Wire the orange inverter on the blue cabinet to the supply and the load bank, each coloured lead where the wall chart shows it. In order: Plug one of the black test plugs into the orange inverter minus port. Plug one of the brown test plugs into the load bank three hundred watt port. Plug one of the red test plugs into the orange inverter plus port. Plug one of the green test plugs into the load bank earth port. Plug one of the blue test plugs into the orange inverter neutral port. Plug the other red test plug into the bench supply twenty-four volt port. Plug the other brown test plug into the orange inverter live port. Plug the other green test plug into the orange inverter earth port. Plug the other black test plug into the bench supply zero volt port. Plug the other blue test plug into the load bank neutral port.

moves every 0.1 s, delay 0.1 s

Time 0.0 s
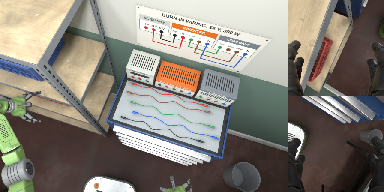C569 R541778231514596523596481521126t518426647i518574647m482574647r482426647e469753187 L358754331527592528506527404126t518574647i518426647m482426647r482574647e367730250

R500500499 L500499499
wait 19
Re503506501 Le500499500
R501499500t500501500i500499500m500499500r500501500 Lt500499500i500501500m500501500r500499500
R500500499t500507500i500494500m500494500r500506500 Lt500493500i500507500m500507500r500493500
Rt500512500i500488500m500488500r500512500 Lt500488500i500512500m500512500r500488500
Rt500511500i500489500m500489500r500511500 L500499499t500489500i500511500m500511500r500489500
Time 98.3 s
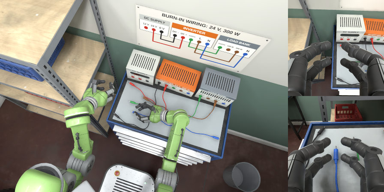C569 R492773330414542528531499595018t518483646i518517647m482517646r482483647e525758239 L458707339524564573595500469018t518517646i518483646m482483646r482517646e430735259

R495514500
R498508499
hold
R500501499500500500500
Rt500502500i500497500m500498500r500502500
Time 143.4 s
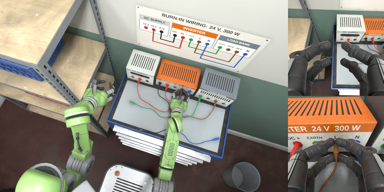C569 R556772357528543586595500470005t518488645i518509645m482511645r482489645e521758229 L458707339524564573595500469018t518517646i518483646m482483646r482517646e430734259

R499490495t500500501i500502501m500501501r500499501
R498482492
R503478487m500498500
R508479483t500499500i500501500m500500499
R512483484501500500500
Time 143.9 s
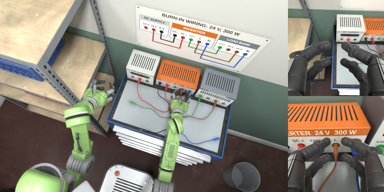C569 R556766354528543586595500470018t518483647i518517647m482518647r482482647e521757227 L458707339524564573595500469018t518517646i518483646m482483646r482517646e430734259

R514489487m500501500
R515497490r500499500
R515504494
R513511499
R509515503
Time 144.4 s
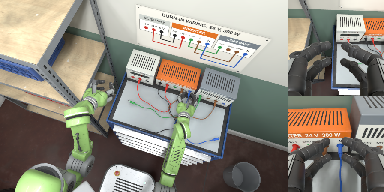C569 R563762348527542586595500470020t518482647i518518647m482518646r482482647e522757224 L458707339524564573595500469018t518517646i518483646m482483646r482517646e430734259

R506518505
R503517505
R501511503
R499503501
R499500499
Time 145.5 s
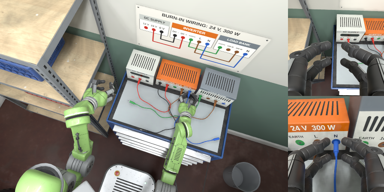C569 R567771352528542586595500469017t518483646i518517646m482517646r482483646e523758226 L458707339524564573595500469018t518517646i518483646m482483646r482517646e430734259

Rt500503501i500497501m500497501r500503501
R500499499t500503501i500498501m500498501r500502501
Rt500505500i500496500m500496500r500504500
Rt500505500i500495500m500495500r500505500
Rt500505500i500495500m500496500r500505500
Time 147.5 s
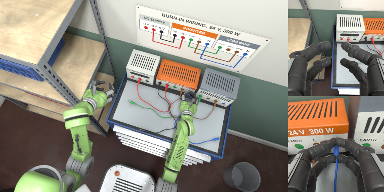C569 R568771354524543587595509470000t518496645i518505645m482508646r482492646e525757229 L458706338524563573595500468018t518517646i518483646m482483646r482517646e430734259

R501501508499500492500
R499501506498500488500
R499500503499500492500
R500500502500500496500
R501500502
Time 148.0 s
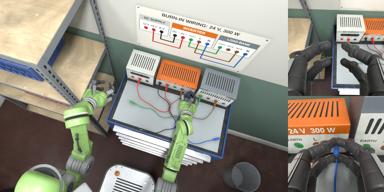C569 R567771354527543586595501470000t518496645i518505645m482508646r482492646e524757229 L458707339524564573595500469018t518517646i518483646m482483646r482517646e430734259

hold
hold
R500500501t500524485i500465475m500464475r500537475
R499499499500500500500t500509494i500482489m500480489r500520489
Rt500491500i500505499m500502499r500497499
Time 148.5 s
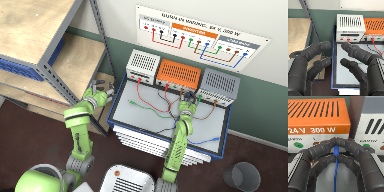C569 R567771354527543586595500470000t518496645i518505645m482508646r482492646e524757229 L458707339524564573595500469018t518517646i518483646m482483646r482517646e430734259

Rt500485501i500514501m500511501r500488501
Rm500512501r500487501
R499497497t500496501i500506502m500507501r500493501
R498489494t500500501i500502501
R496481491t500501500m500498500r500502500
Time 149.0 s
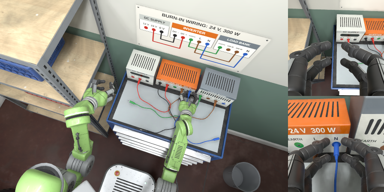C569 R567770353527543586595500470018t518483646i518517646m482519647r482481646e524757228 L458707339524564573595500469018t518517646i518483646m482483646r482517646e430734259

R489477489500496500500
R481477488501492500500
R473481488501486500500
R467486490500482500500
R461491493500478500500
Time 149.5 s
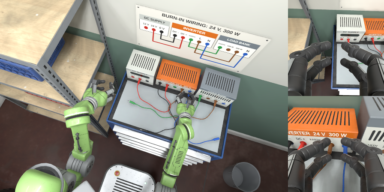C569 R558760348515542589599500483018t518483646i518517647m482517646r482483646e522756224 L458707339524564573595500469018t518517646i518483646m482483646r482517646e430734259

R457495495500474500500
R454498496500472500500
R453499497500471500500
R453501498500470501500
R453503498500470501500
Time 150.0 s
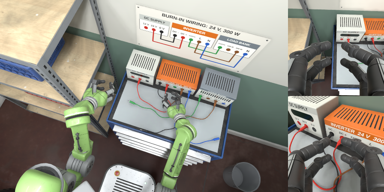C569 R534758346476543587596499527018t518483646i518517647m482517646r482483646e522756223 L458707339524564573595500469018t518517646i518483646m482483646r482517646e430734259

R454504498500470501500
R454505497500470500500
R455505498500471500500
R456507498500471500500
R458508498500472501500
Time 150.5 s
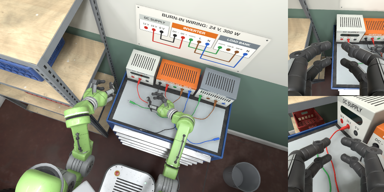C569 R510761345437543565571499570018t518483646i518517647m482517646r482483646e525754232 L458707339524564573595500469018t518517646i518483646m482483646r482517646e430734259

R460510498500475501500
R465515498500481500500
R472519498499487500500
R484513498
R494504499500498500500
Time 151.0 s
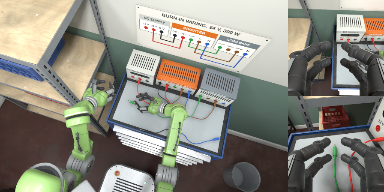C569 R492769344418543539543500590018t518483646i518517647m482517646r482483646e525751244 L458707339524564573595500469018t518517646i518483646m482483646r482517646e430734259

hold
hold
R493507502
R485513505
R483516506
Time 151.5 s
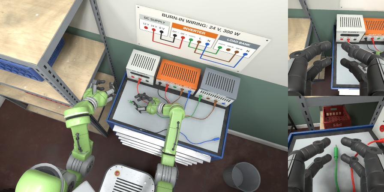C569 R490771344418543539543500590018t518483646i518517647m482517646r482483646e525751245 L458707339524564573595500469018t518517646i518483646m482483646r482517646e430734259

R487515505501501500500
R492516502
R496514500
R499508499
R500503499500500500500
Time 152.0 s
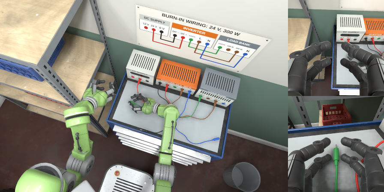C569 R485778347418542540543500590018t518483646i518517647m482517646r482483646e523753246 L458707339524564573595500469018t518517646i518483646m482483646r482517646e430734259

hold
Rt500502500i500497500m500498500r500502500
Rt500504500i500495500m500495500r500504500
Rt500504500i500495500
Rt500504500i500495500m500495500r500505500
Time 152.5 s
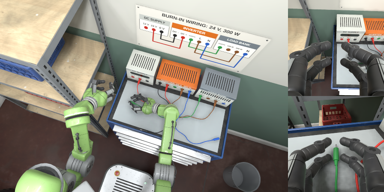C569 R485778347418542540543500590012t518486646i518514647m482514647r482483647e523753246 L458707339524564573595500469018t518517646i518483646m482483646r482517646e430734259

Rt500504500i500495500m500495500r500506500
Rt500504501i500494500m500495500
Rt500504501i500494500m500499500r500504500
Rt500505500i500494500r500502499
Rt500499499i500503499m500499499r500506498
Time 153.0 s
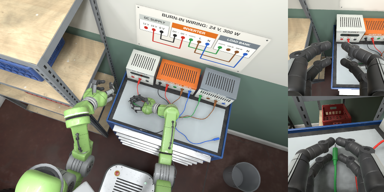C569 R485778346418542540543500590000t518492647i518506647m482511647r482485648e523753246 L458707339524564573595500469018t518517646i518483646m482483646r482517646e430734259

Rt500498499i500503499m500498499r500507498
Rr500508498
Rr500509498
Rm500497499r500510498
R500501499
R500499499r500510497
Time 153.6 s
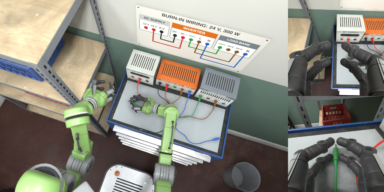C569 R485778346418542539543500590003t518490646i518509646m482512647r482487648e523753246 L458707339524564573595500469018t518517646i518483646m482483646r482517646e430734259

R500491499r500510496
R500482499m500495498r500510496
R500475499m500493498
R499476499
R499485498m500492497r500509496
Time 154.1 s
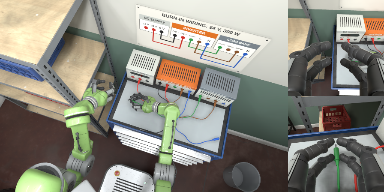C569 R485771347419542540544500590003t518490646i518509646m482514648r482490647e523751246 L458707339524564573595500469018t518517646i518483646m482483646r482517646e430734259

Rm500491496
Rm500490496
Rm500489496r500509496
R501498499500502500500m500489496
R505489496500510500500m500488496
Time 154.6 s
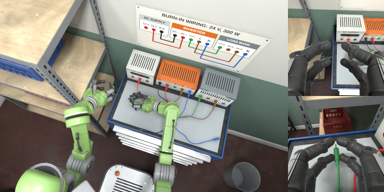C569 R485769347419542540544500590003t518490646i518509646m482513647r482490647e523751246 L458707339524564573595500469018t518517646i518483646m482483646r482517646e430734259

R509478492500518500500r500510496
R511472489500523500500m500487495
R512471489500524500500m500487495
R513473490500524500500m500486495
R514474492500524500500
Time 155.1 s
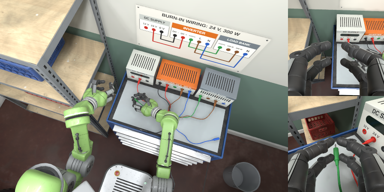C569 R491758343437543564571500570003t518490646i518509646m482512648r482489647e520753232 L458707339524564573595500469018t518517646i518483646m482483646r482517646e430734259

R517478494501524500500m500486494r500511495
R521482496501524500500m500486494
R526488497500524500500m500485494r500512495
R531492499500525500500m500485494
R536498501500525500500m500485493r500513495
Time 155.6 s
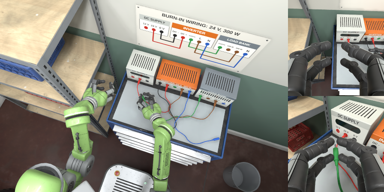C569 R503749342469543585594500535003t518490646i518509646m482511647r482489647e517753219 L458707339524564573595500469018t518517646i518483646m482483646r482517646e430734259

R539502503501524500500
R541505505500524500500m500485493
R541509506500524500500m500485493r500514494
R541514508500523499500m500485493r500515494
R539519510500522499500
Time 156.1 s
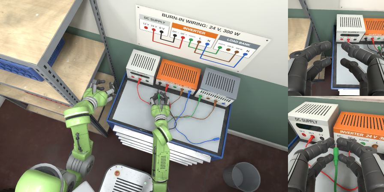C569 R524751345505542591600501494003t518490646i518509646m482511647r482488647e517753216 L458707339524564573595500469018t518517646i518483646m482483646r482517646e430734259

R534523512500519499500m500484493r500516493
R529525512500516500500
R525529513499513500500
R521530514499510500500r500517493
R514528513499506499500r500517492
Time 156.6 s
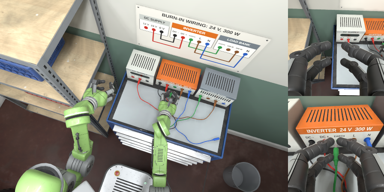C569 R540763351530542585594501466003t518490646i518509646m482511647r482488647e517755222 L458707339524564573595500469018t518517646i518483646m482483646r482517646e430734259

R507522511r500518492
R503513506m500483492
R501505502
hold
Rr500519491
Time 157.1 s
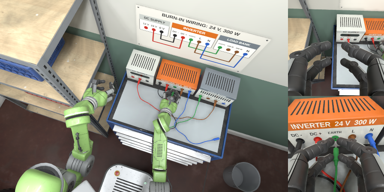C569 R543770355534543584593500463003t518490646i518509646m482511647r482488647e518756227 L458707339524564573595500469018t518517646i518483646m482483646r482517646e430734259

hold
hold
R502500503499496500500m500482492r500520491
R505500506498492501500
R506499508499493501500
R504498508500497500500r500521490
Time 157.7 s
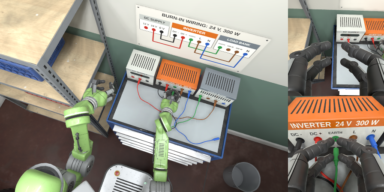C569 R544771357529544585595500468003t518490646i518509646m482511647r482489647e518756228 L458707339524564573595500469018t518517646i518483646m482483646r482517646e430734259

R503499508
R502499508502500499500m500481491
R502500507505500498500r500521490
R502500506508500498500
R502499505507500498500r500522489
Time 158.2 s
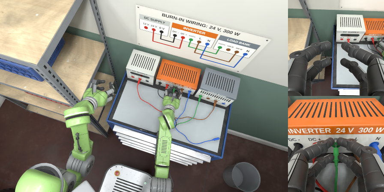C569 R546771361527542587595499470003t518490646i518509646m482511647r482489647e519756231 L458707339524564573595500469018t518517646i518483646m482483646r482517646e430734259

R502498505505500499500t500497500i500504500m500484492r500519490
R500499502503500499500t500491500i500509500m500491493r500512491
R500499500t500491500i500510500m500493493r500509492
R500499499m500494494r500507493
Rm500495495r500506495
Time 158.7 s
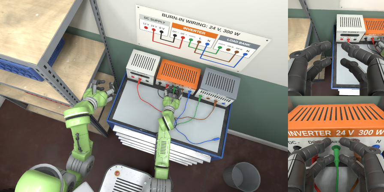C569 R546770362528535589595500470017t518483646i518516646m482512645r482489644e519757230 L458707339524564573595500469018t518517646i518483646m482483646r482517646e430734259

Rm500496497r500504497
Rm500497499r500503499
Rm500498500r500501500
Rm500499501r500500501
Rm500500501r500499501
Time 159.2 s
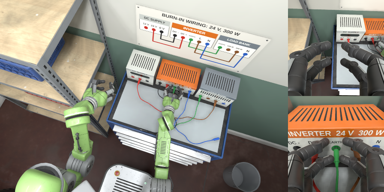C569 R546770362528534590595500470023t518481646i518520646m482513643r482488643e519757230 L458707339524564573595500469018t518517646i518483646m482483646r482517646e430734259

Rm500502502r500498502
Rm500503502r500497502
Rm500505502r500495502
Rm500505501r500495501
Rr500496501
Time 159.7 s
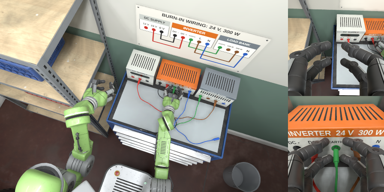C569 R546770362528534590595500470023t518481646i518520646m482516646r482485645e519757230 L458707339524564573595500469018t518517646i518483646m482483646r482517646e430734259

hold
hold
R497501493496501502500
R496501487492501503500t500502500i500498500m500498500r500502500
R496500489493501502500t500503499i500496499m500497499r500504499
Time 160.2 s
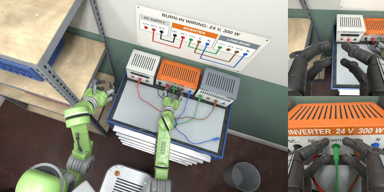C569 R545771361528538588595500469023t518481646i518520646m482519646r482481646e519757230 L458707339524564573595500469018t518517646i518483646m482483646r482517646e430734259

R498500494t500511496i500484494m500485494r500515494
Rt500500501i500499500m500500501r500500501
Rt500506498i500491497m500491497r500509497
R500499500t500496502i500506503m500505503r500494503
Rt500500501i500502502m500502502r500498502
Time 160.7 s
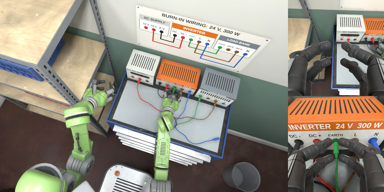C569 R545771359528542586595500469006t518488645i518510644m482511644r482490644e519756229 L458707339524564573595500469018t518517646i518483646m482483646r482517646e430734259

Rt500501502i500501503m500500503r500500503
Ri500497501m500497501r500503501
Rt500505500i500496500m500495500r500505500
Rt500505500i500495500m500494500r500506500
Rt500505500i500495500m500495500r500506500
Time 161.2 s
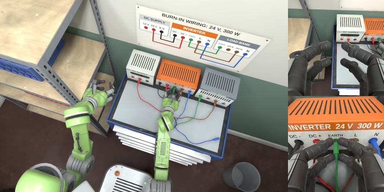C569 R545771359528542586595500469004t518490647i518510647m482511647r482490647e519756229 L458707339524564573595500469018t518517646i518483646m482483646r482517646e430734259

Rt500505500i500495500m500500499r500500499
R500499500t500505500i500494500m500500499r500500499
R500499501500500499500t500506500i500494500
R499499503498500494500t500504499i500495499m500498499r500502499
R498500505496500488500t500509495i500486493m500487495r500513495
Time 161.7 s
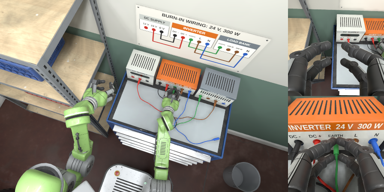C569 R545771359529542586595499469000t518495648i518507649m482511647r482490647e519756229 L458707339524564573595500469018t518517646i518483646m482483646r482517646e430734259

R498500505495500484500t500519488i500472482m500473485r500527485
R499500505496500485500t500514492i500479488m500481491r500519491
R501500505499500496500t500508496i500488494m500489496r500511496
R504500505503500509500t500506497i500489495m500491497r500509497
R507500505506500517500i500489495
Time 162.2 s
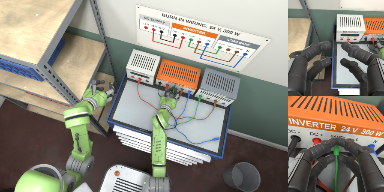C569 R544771360536542583593482469000t518495647i518506648m482509646r482491646e518756232 L458707339524564573595500469018t518517646i518483646m482483646r482517646e430734259

R508500506507500519500t500507497
R507500507508500520500
R507500508507500517500
R505500509503500504500
R501499509499500491500
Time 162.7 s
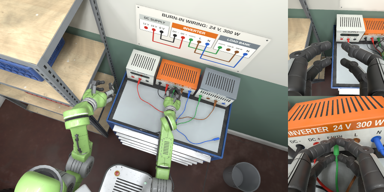C569 R546771360523543587594513469000t518495647i518506648m482510646r482491646e520756231 L458706338524563573595500469018t518517646i518483646m482483646r482517646e430734259

R499499506498500489500
R499499503499500493500
R501499502500500496500
hold
Rt500505498i500492497m500494499r500506498
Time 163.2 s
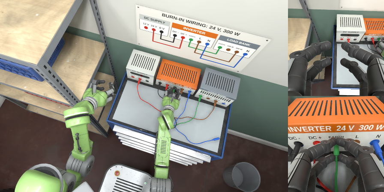C569 R545771360528543586595500469000t518495647i518506648m482510646r482491646e519756231 L458707339524564573595500469018t518517646i518483646m482483646r482517646e430734259

R501499502t500504498i500493497m500494498
R501499502501500499500
R500500503499500494500i500493497
R499500504497500488500t500504498i500494497
R498500505496500484500
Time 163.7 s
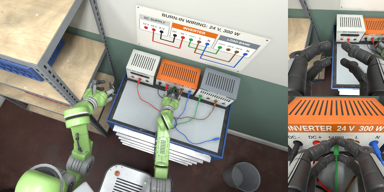C569 R545771360530543585595494469000t518494647i518506648m482510646r482491646e519756231 L458707339524564573595500469018t518517646i518483646m482483646r482517646e430734259

R499500505496500485500
R501500505499500496500
R505500505504500509500t500506497i500490495m500490497r500510497
R507500505507500517500
R507500505507500519500t500507497
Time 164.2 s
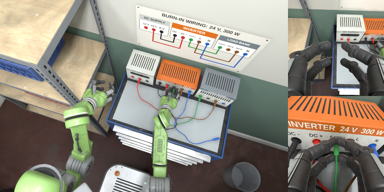C569 R545771361533543584594488469000t518495647i518506647m482510646r482491646e518755232 L458706339524564573595500469018t518517646i518483646m482483646r482517646e430734259

R507500506507500519500
R506501506506500517500r500510496
R503500505503500504500
R500500505499500491500t500504498i500494497m500494498r500506498
R499499503498500488500t500506497i500490496m500490497r500510497
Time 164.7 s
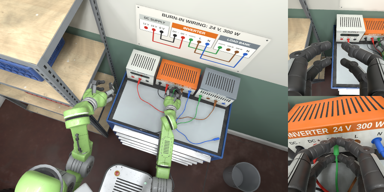C569 R546771361524543587595510469000t518495647i518507647m482510646r482491646e520755231 L458706338524564573595500469018t518517646i518483646m482483646r482517646e430734259

R499499500498500493500
R500500500499500497500t500507497
R500500500t500504499i500493498m500494498r500506498
Rt500506497i500489495m500490496r500510496
Rt500507497i500489495
hold
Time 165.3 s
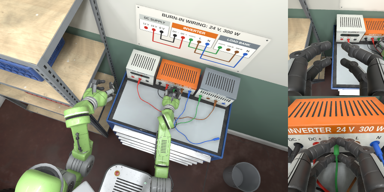C569 R545771361528543586595500469000t518495647i518506647m482510647r482491647e519755231 L458707339524564573595500469018t518517646i518483646m482483646r482517646e430734259

R500500499t500501498i500496497m500495497r500505497
R500499498500500500500t500492500i500506499m500503499r500496499
Rt500485500i500513500m500509500r500490500
Ri500513500m500509500r500489500
R499499498
R499497498t500501500i500502500m500501500r500499500
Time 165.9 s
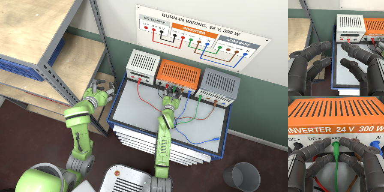C569 R545771361528543586595500469018t518482647i518516647m482517646r482484646e519755231 L458707339524564573595500469018t518517646i518483646m482483646r482517646e430734259

R498489495i500499500r500502500
R497481491i500498500m500498500
R495477485500496500500
R494477481500491500500
R494480478499486499500
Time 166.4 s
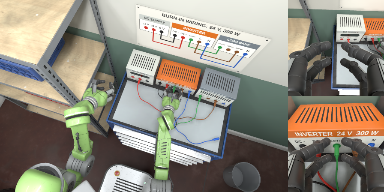C569 R544765358526543586596500471019t518483647i518518646m482517646r482483646e519755228 L458707339524564573595500469018t518517646i518483646m482483646r482517646e430734259

R494484477499482499500
R493489477498478498500
R493493477498475498500
R492495478498472499500
R492497478498471499500
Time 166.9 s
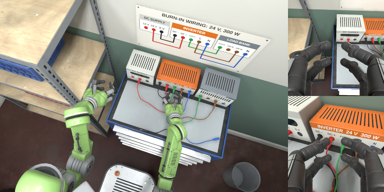C569 R540758346499545589600497503018t518483647i518517646m482517646r482483646e520754220 L458707339524564573595500469018t518517646i518483646m482483646r482517646e430734259

R492496478498471498500
R492497477497471498500
R492498476497470499500
R492499476497470499500
R491503475497471499500
